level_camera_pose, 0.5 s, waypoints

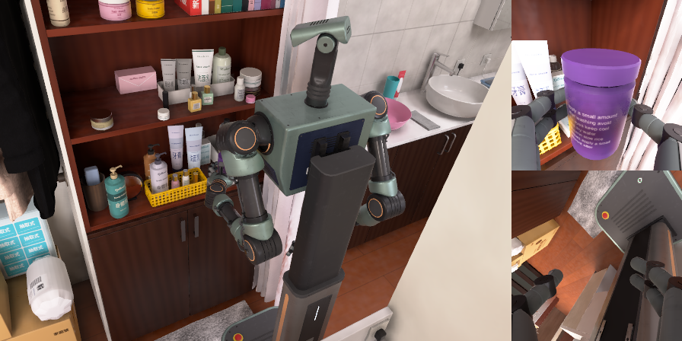R 294 1346 1148, -51 83 -23, 86 45 -26, 84, tips 0 -51 145, 12 49 147, -12 50 147. L -34 1033 1336, 12 19 97, 99 0 -12, 65, tips 0 43 145, 12 -39 147, -12 -40 147. Camera 2120, 5 61 79, 100 -8 0
R573837537449583477586545474084t500500500i500500500m500500500 L491758584512519597599500488065t500500500i500500500m500500500

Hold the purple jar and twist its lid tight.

R572839539445581478575559529085i500501500 L515801577549531581585503447051t500474494i500523496m500522496
